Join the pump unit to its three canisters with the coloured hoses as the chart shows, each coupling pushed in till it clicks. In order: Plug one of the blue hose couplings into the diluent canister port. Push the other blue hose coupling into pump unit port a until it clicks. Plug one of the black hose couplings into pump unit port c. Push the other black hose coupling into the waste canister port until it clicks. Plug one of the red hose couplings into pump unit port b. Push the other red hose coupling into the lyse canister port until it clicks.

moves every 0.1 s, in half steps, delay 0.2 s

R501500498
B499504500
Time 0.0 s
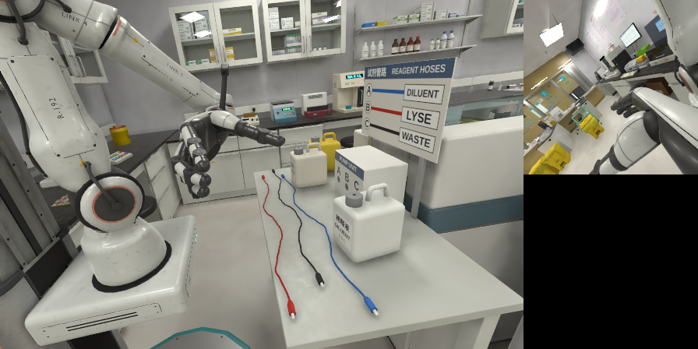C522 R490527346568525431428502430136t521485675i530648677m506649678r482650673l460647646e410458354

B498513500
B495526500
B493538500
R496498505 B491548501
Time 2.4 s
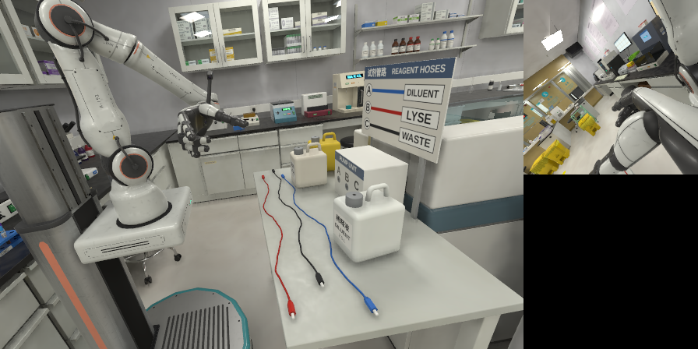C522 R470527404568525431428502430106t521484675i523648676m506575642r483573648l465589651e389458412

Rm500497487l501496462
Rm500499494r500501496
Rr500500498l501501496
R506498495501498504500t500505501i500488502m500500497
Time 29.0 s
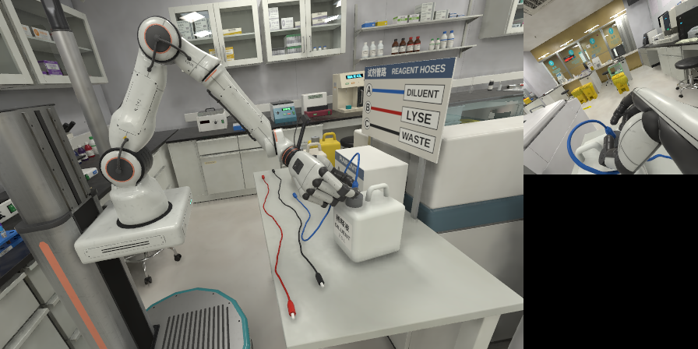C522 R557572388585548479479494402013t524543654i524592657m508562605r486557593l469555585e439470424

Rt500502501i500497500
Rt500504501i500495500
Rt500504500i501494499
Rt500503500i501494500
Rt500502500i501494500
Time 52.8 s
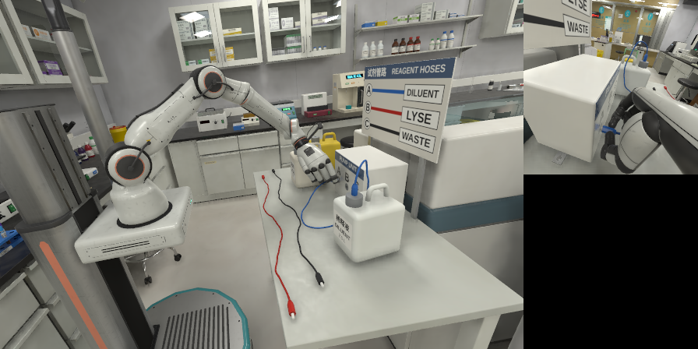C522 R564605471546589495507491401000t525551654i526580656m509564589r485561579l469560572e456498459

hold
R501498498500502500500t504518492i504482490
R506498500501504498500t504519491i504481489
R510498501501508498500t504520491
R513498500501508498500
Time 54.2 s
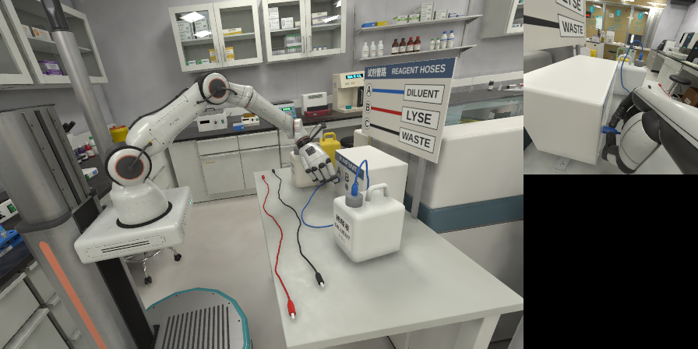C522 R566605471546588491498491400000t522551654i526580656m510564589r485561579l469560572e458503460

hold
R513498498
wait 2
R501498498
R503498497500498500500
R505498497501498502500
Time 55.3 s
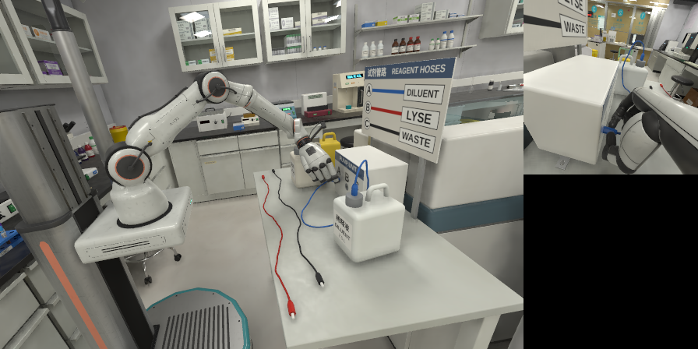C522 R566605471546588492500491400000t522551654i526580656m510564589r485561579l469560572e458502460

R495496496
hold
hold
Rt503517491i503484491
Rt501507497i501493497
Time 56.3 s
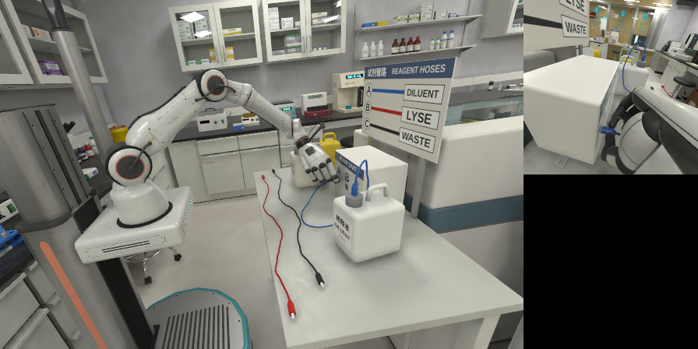C522 R566605471546588493502491400003t523549655i526581656m510564589r485561579l468560572e457500459

Rt501494500i499509500m500499507r500499502l500500504
Rt501496500i499507500m500499508r500497509l501497507
Rm499500508r500498506l501497509
Rm499500508r500498509l501498505
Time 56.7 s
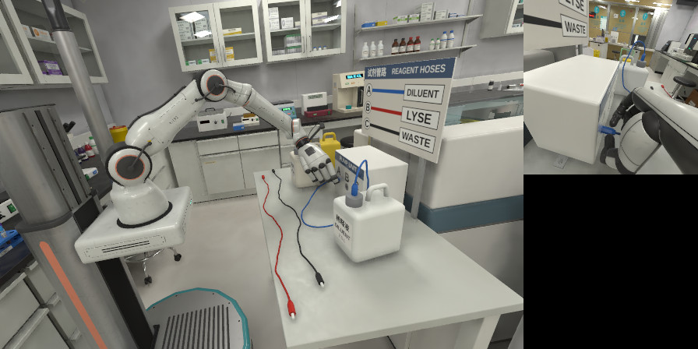C522 R565605471546588493502491400012t524543654i525590656m509563596r486559585l469558577e457500459

Rt500501501m499499507r500499507
Rm500500503r500498505l501500502
Ri500499500m500500503r500500503
Rm500500502l501500502
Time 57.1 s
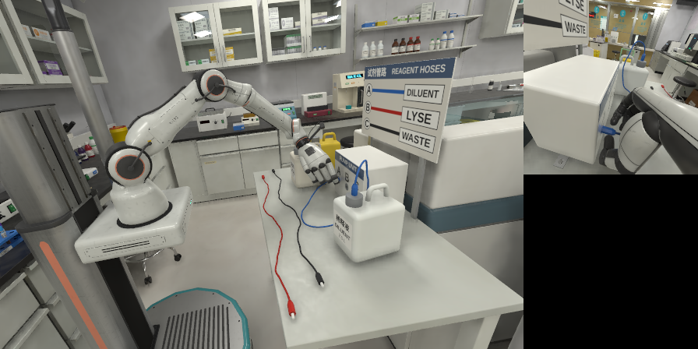C522 R566605471546588493502491400012t524543655i525591656m509562603r486557592l469557581e457500459

R499496498t500498500i500500501l500499502
R494478498502498501500m500499502
R486454498502494501500m500500501
R469428499502484501500l501500501
R454414501502476501500i500500499
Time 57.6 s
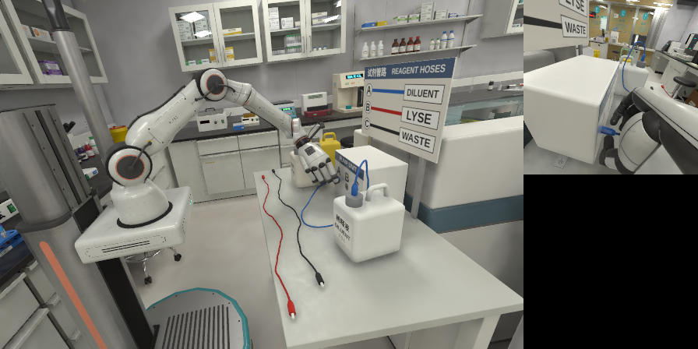C522 R565602471546589494504492400013t524542655i525591657m509562605r486557594l469556584e455496458

R441410508502470501500
R434418518504466501500
R431430529503464503500
R428442537501464502500
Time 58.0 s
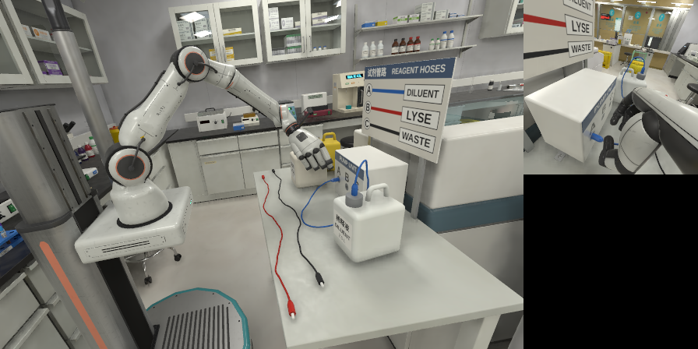C522 R554584473546588505523493403014t524542655i525591656m509562605r486557594l470556585e438477449

R427454547502464501500
R427466555502464501500
R429476562501464502500
R430484567499464502500
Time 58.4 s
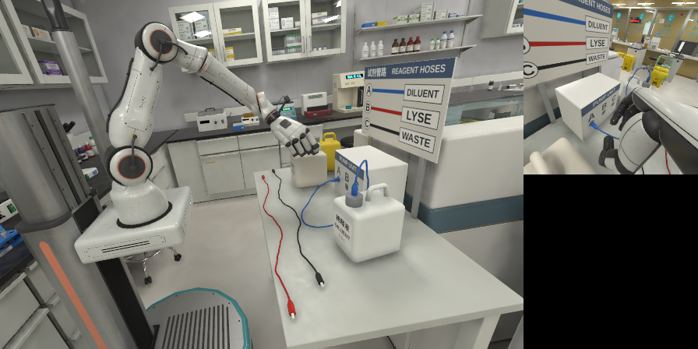C522 R537572486542588520552494415014t524542655i525591656m509562605r486557594l470556585e422466441

R433492572502462501500
R434498574502462501500
R440508576502462501500
R445516580502462501500
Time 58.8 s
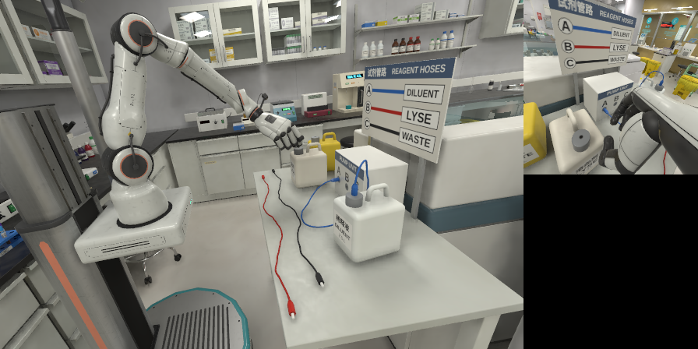C522 R523570500536589529571494430014t524542655i525591656m509562605r486557594l470556585e413462438

R451526579503462503500
R456530579503464503500
R463540576503464503500
R471548575506462502500
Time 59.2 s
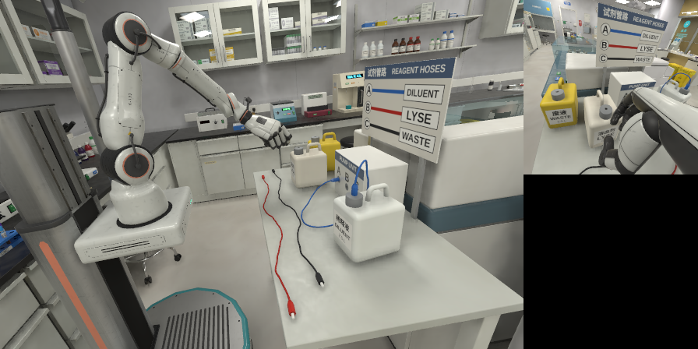C522 R511575518526589538588494453014t524542655i525591656m509562605r486557594l470556585e412463440

R483558570506462502500
R491566566507464504500
R499566554507468504500
R505560539505474504500
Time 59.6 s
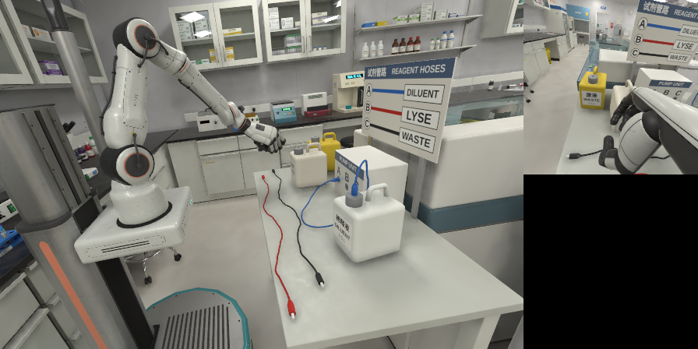C522 R505586535513589545598496479014t524542655i525591656m509562605r486557594l470556585e418467448

R508554528506480502500
R510552522506482502500
R511550518506486502500
R512548514504490501500
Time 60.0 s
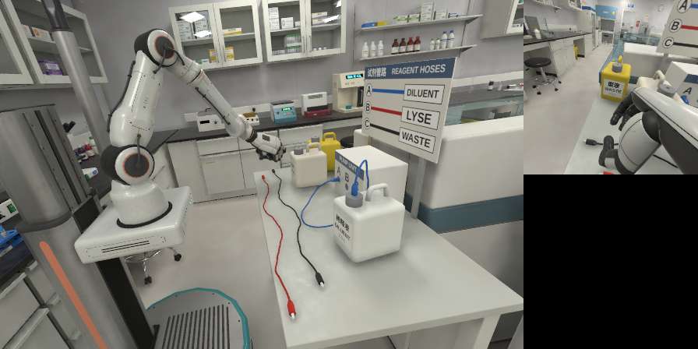C522 R505601545501588548600499501014t524542655i525591656m509562605r486557594l470556585e426473455

R509544511504492501500
R506538508504494501500
R505532506502496501500
R504518501
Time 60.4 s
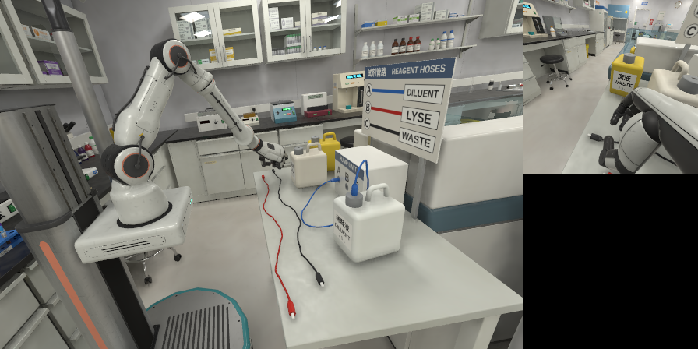C522 R506611548495587549600500509014t524542655i525591656m509562605r486557594l470556585e433479460

hold
hold
hold
hold
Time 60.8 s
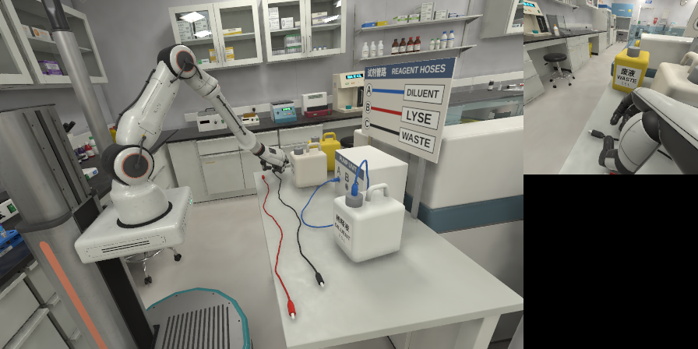C522 R507614548495587550600500509014t524542655i525591656m509562605r486557594l470556585e434480461

R499500502
R498502506
R498504508500498500500
R498504508
R498504508
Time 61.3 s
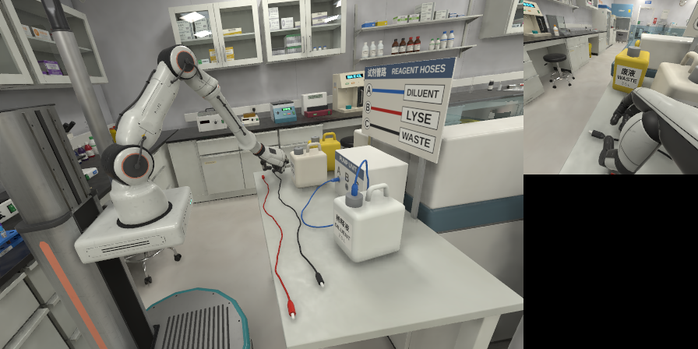C522 R507615549495587549600500509014t524542655i525591656m509562605r486557594l470556585e434481462

R496504507
R496504507
R496504507502500499500
R496502507
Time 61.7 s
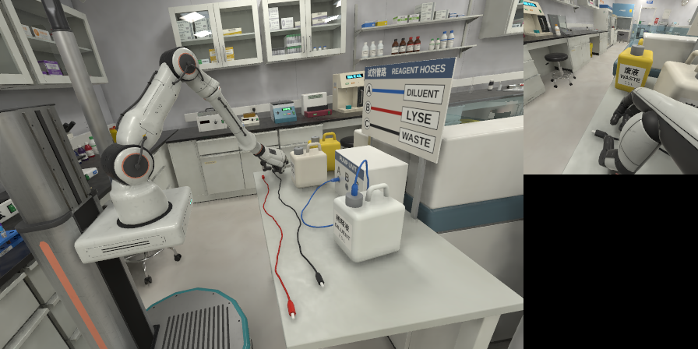C522 R506616552495587549600500510014t524542655i525591656m509562605r486557594l470556585e435483464

R496502507
R498504508
R498506506
R499506504500498500500
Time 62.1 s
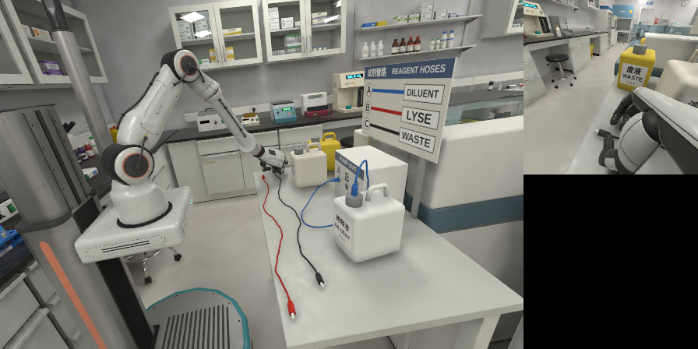C522 R506617554495586550599500510014t524542655i525591656m509562605r486557594l470556585e435484465

R499506504
R499508502
R497506503
R498506501
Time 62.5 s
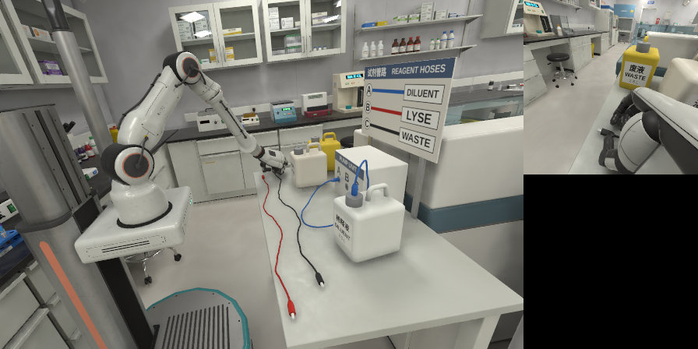C522 R506619555494586550599500511014t524542655i525591656m509562605r486557594l470556585e436486467

R498506499
R499506498
R501504498
R501504498
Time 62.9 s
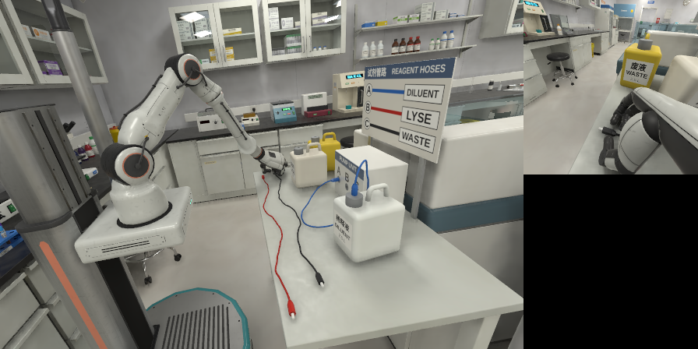C522 R506621556494586550599500511014t524542655i525591656m509562605r486557594l470556585e436487468

R499504498
R497506497
R499498498
hold
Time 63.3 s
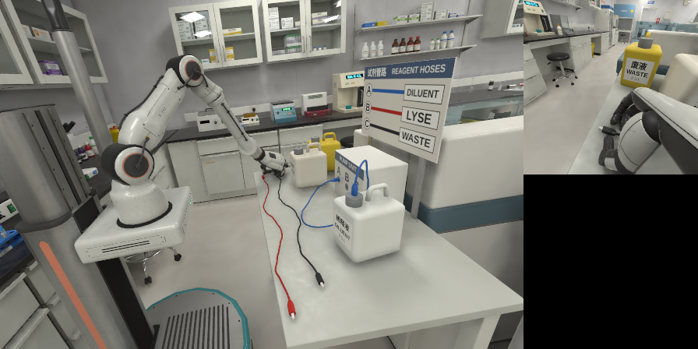C522 R506622556495586550599500511014t524542655i525591656m509562605r486557594l470556585e437487468

hold
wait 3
R496498499t500501500
Rt500503500i500498501
Rt500505500i500495500
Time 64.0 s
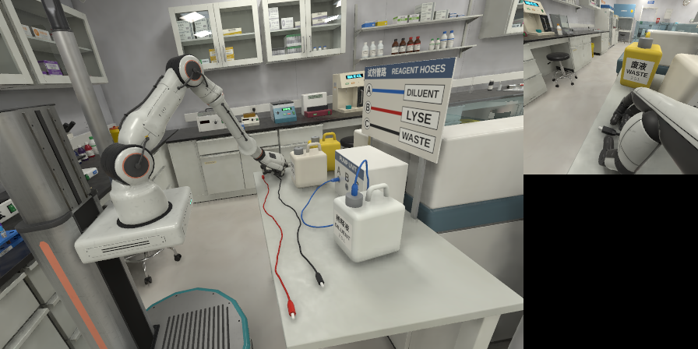C522 R506622556494586550599500511013t524542655i525591656m509562605r486557594l470556585e437487468

hold
Rt500503500i500495500
Rt500502500i501495500
Ri501495500
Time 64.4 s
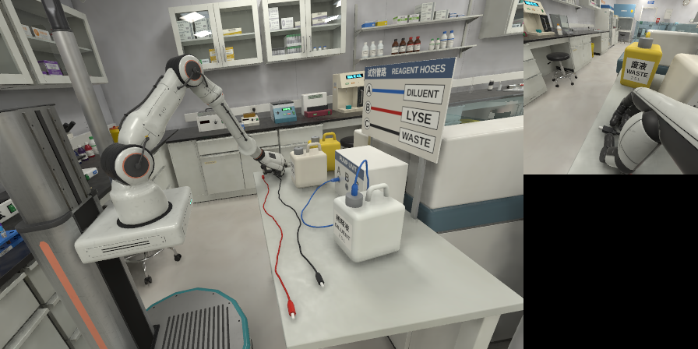C522 R506622556495586550599500511007t524547655i525587656m509562605r486557594l470556585e437487468

Rt500503500i501495500
Rt500503500i500495500
Rt500499500i500499500
Rt500501498i500498498m500500498r500500498l500500498
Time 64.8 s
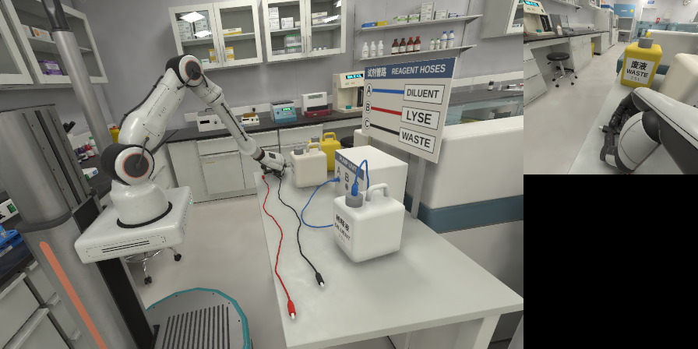C522 R506622556494586550599500511002t525549655i526582657m509562605r486557594l470556585e437487468

Rt500502498i500497498m500500495r500500496l501500496
R499492498t500504499r500500496
R499482498t500502500i500498500m500500495r500500496l501501496
R501476498m500500496r500500496l500501497
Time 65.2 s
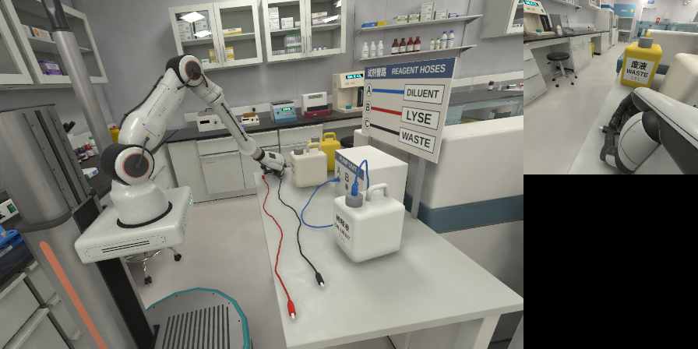C522 R506621556494586550599500511002t524549654i526581656m509562601r486557590l470556581e436487468

R501478498r500501497
R499488498m500500498r500501498
hold
hold
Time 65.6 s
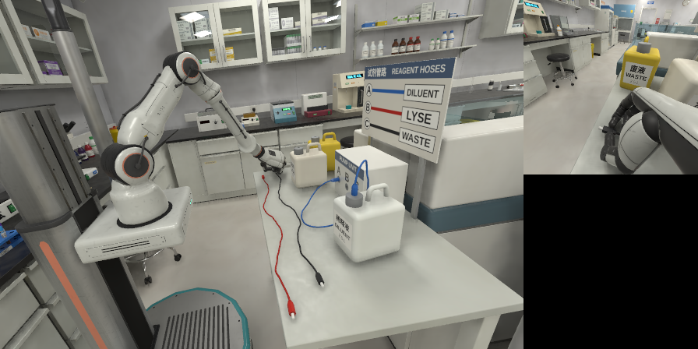C522 R506618556495586550599500511002t524549655i526582657m509562597r486558587l470557578e435485466

hold
R498484506500504500500t501504499i501496498r500501499l500500499
R498470514500506500500t501507497i501494496m500501497r500501497l500501497
R496458520500508500500i501493496m500500496r500501496
R497454518498510499500t501509496i502491495m500500496r499501496l501501497
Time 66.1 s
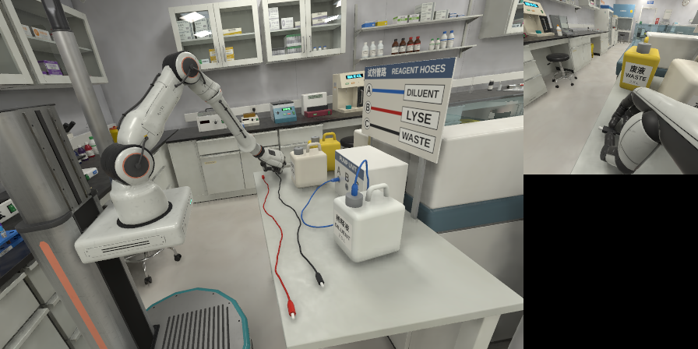C522 R506616557495586550600500509002t524549655i526581657m509562596r486558586l469557578e434484466

R497450518498512499500t501510496i502490495m500501496r499501497l501501497
R495450515500514500500t501512495i502489494r499501497l500501498
R498446514500516500500t502513494i502488493m500501498r500502498l500501498
R499440510498516499500t502514494i502487493
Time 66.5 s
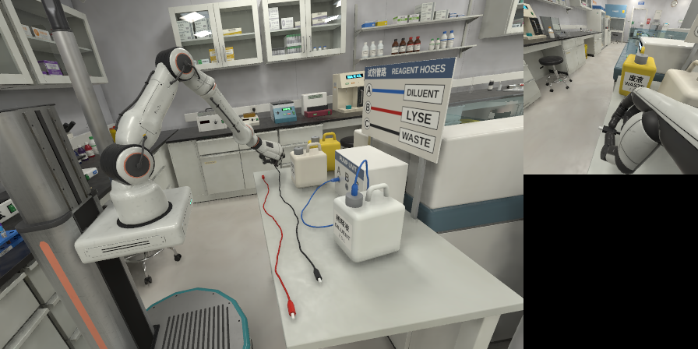C522 R506607561499587550600500500001t524550654i526580656m509563591r486560581l469558574e429480465

R500436506498518501500m500500499r500501499
R502422499498526501500
R503410489498534501500
R505410476496536501500
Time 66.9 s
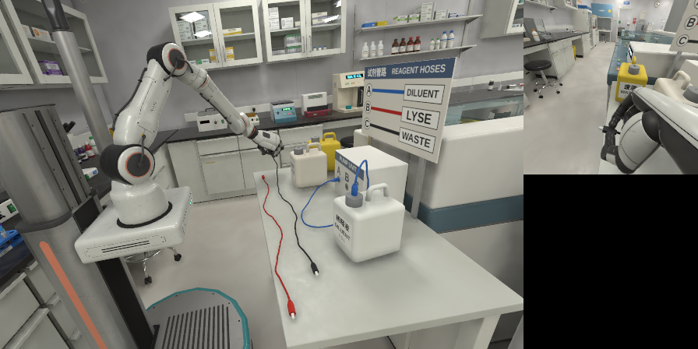C522 R506593563506587549599501486000t524550654i526580656m509564590r486561580l469559572e423476463

R508418465496536501500
R512426453496536501500
R515434442496536501500
R516440432498536501500
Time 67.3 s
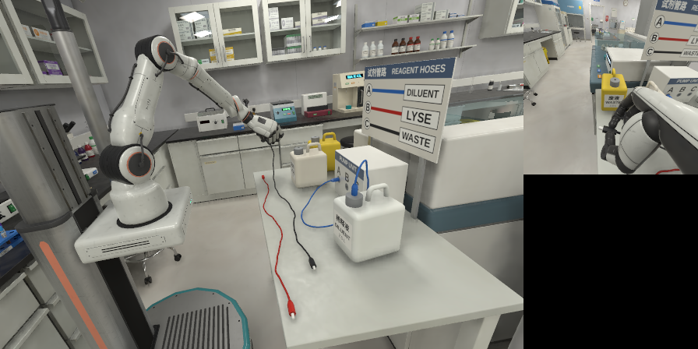C522 R508575557518587545592502460000t524550654i526580656m509564589r486561580l469559572e418471458

R519446422497538503500
R522456413495538503500
R524464405496536501500
R525474401496534501500
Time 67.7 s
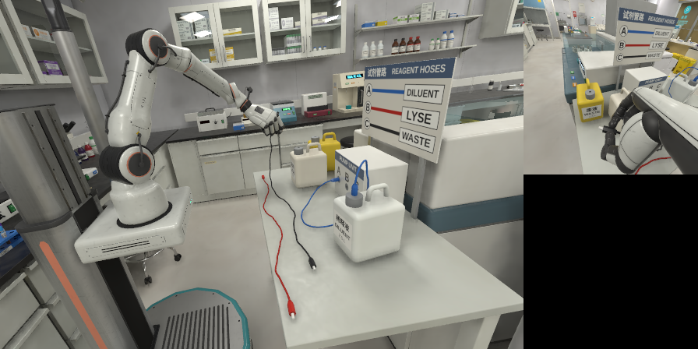C522 R513562539529589537575503434000t524550654i526580656m509564589r486561580l469559572e416468453

R527480397496534501500
R527490395496534501500
R527498395496530501500
R528506393496528501500
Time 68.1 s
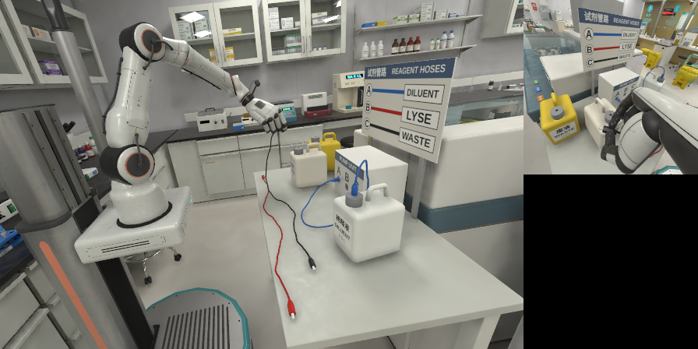C522 R518558520535589529559503420000t524550654i526580656m509564589r486561580l469559572e416466447

R530512394496526501500
R529518396496524501500
R528522398496524499500
R528528400498522499500
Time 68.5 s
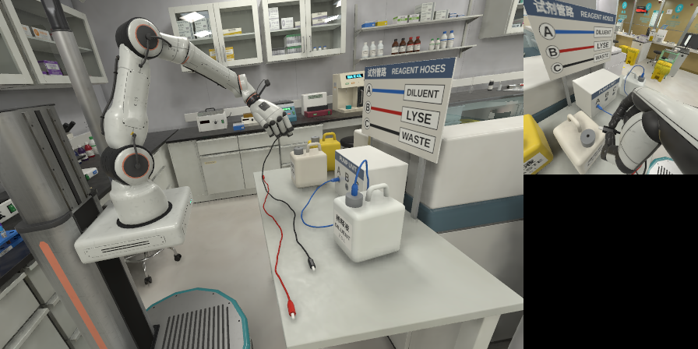C522 R524561495539590519541502409000t524550654i526580656m509564589r486561580l469559572e417464442

R529532402498520501500
R529536402496518501500
R531542405496516499500
R531546409498514499500
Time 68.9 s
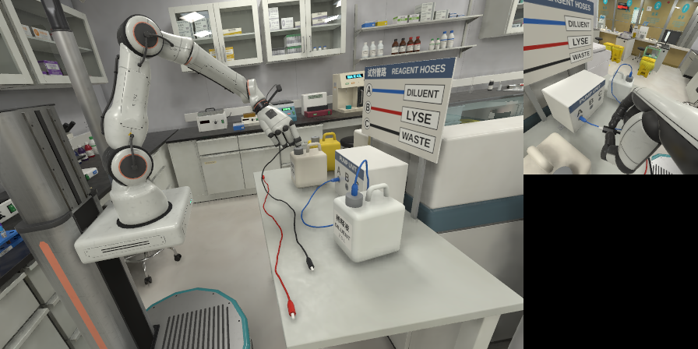C522 R530568477540591514529502404000t524550654i526580656m509564589r486561580l469559572e421465439

R531548411498514499500
R532552414498512499500
R537556417499512498500
R541560420499510498500
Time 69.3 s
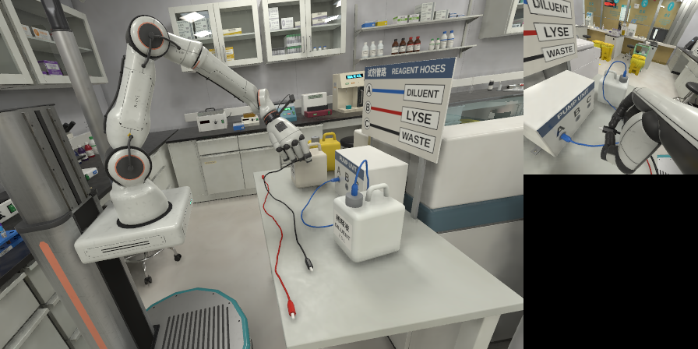C522 R538580455541591509518501402000t524550654i526580656m509564589r486561580l469559572e428467437

R543562427498508499500
R547564433498506499500
R553564443499506498500
R550556459
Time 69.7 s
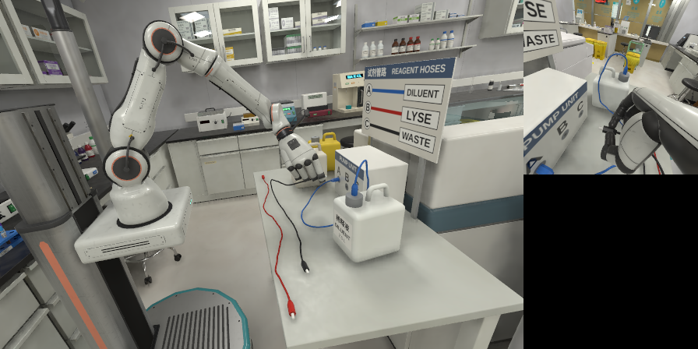C522 R548594439541591506512501401000t524550654i526580656m509564589r486561580l469559572e440473437

R545544474499502498500
R537528488
R526516495
R513508498
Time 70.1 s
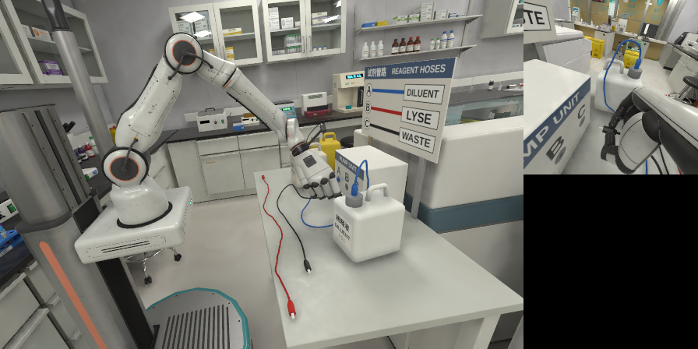C522 R558604433541591505510501401000t524550654i526580656m509564589r486561580l469559572e450481437

hold
Rt503510496i502490496
Rt502506498i501494498m500501499r500501499
hold
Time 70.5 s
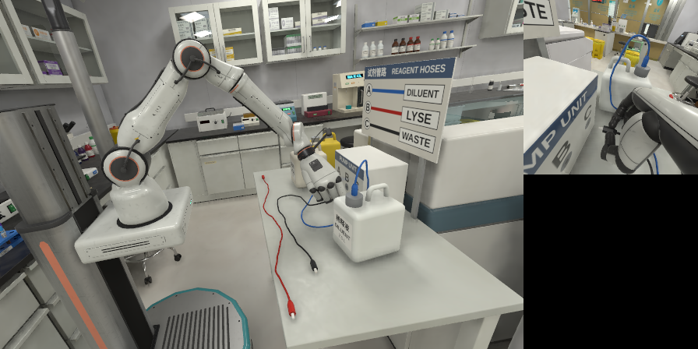C522 R560606433542591504510500400000t524550654i526580656m509564589r486561580l469559572e452482437

hold
hold
hold
hold
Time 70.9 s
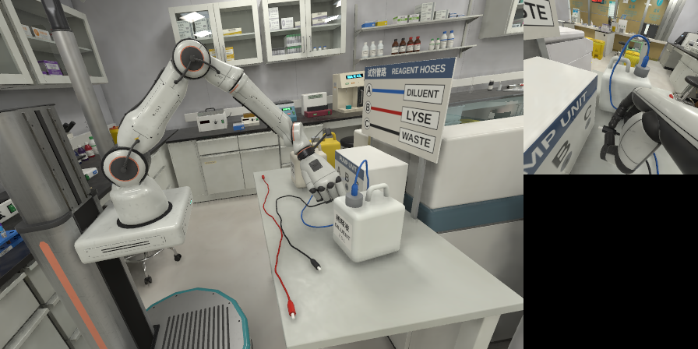C522 R560606433542591504510500401002t525550654i526581657m509565588r486562579l469559572e452482437

R508496502499504496500
R517496505500506492500
R515498505502506492500
R510498501502504494500t501508496i502492496m500499501
Rt501507497i501494497
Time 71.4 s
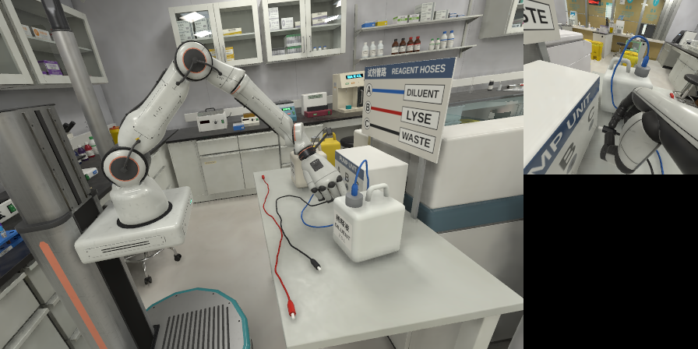C522 R564605434546589503506500400002t525550654i526581657m509565588r486562579l469559572e453484438

R500498500
hold
hold
hold
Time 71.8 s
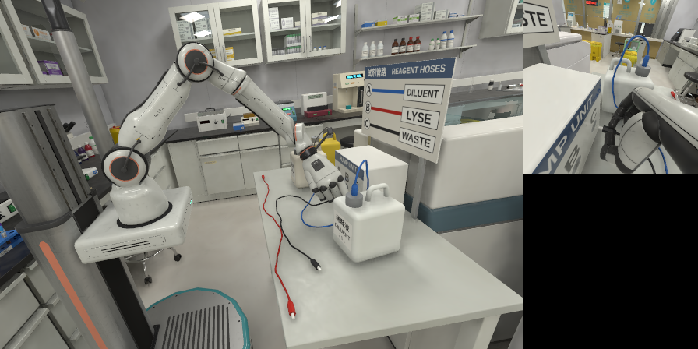C522 R564605434547588503506500400001t525550654i526581657m509564589r486562579l469559572e454484439

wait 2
R501498498
R502498499
R504500499
R506500500
R507498498
R507496498
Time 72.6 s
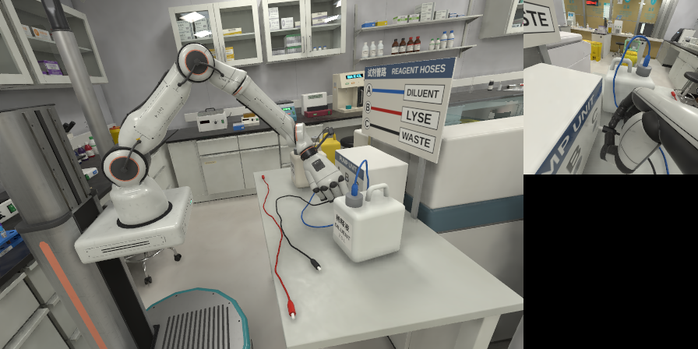C522 R565605434546588503506500400001t525550654i526581657m509564589r486562579l469559572e454485439

R506498500
R506498500
R506498500
R507498498
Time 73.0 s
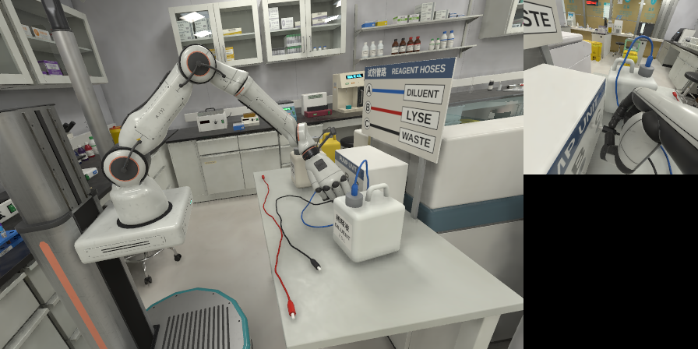C522 R567605434547588503506500400001t525550654i526581657m509564589r486562579l469559572e455486439

R507498498i501493496
R506498500t501508497i502491496
R508498500t502510496i502490495
R508498500t502511495i502488494
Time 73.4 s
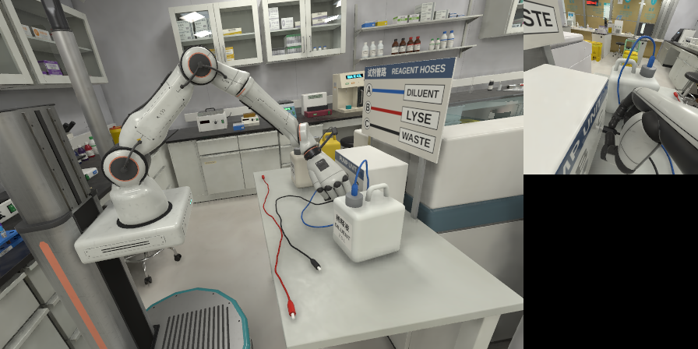C522 R568605434546588503506500400001t524550654i526581656m509564589r486562579l469559572e456487439

R506496500t502513495i502487493
Rt503514494i503486492
hold
hold
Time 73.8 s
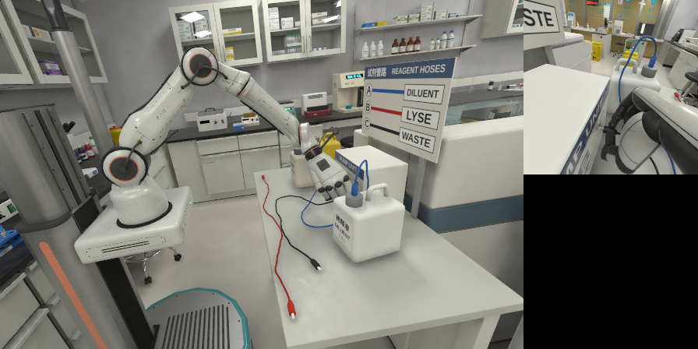C522 R569605434546588503506500400000t523551654i526581656m509564589r486562579l469559572e456487439

R506498502500502500500t504518492i504482490
R510498503500508500500t504519491i504481489
R513496504500512500500
R514498502500512500500
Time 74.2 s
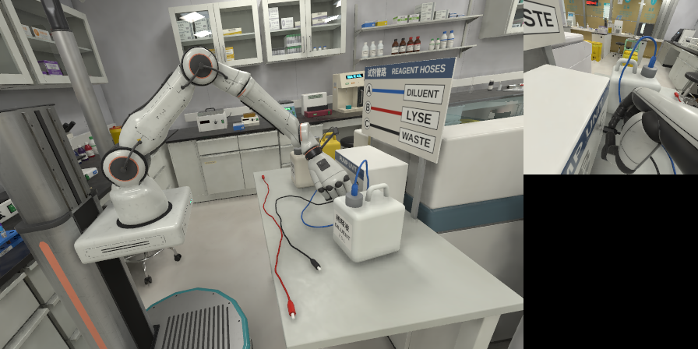C522 R569605434546589502505500400000t523551654i526580656m509564589r486562579l469559572e457488439

R514498502500510500500
R514498502501508498500
R512498502500506500500
R510496501
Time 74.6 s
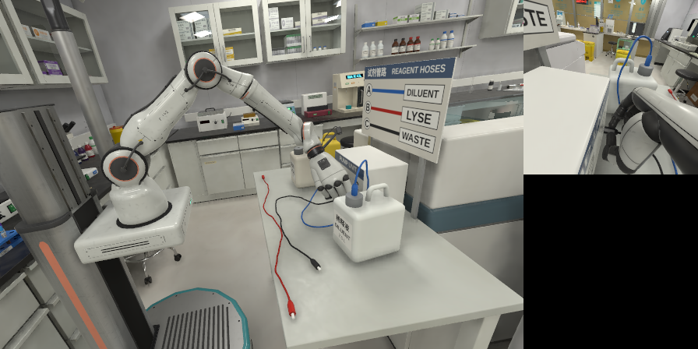C522 R571605434547588498495500400000t522551654i526580655m509564589r486562579l469559572e459491441

R515498500
hold
R515498500
R516498501
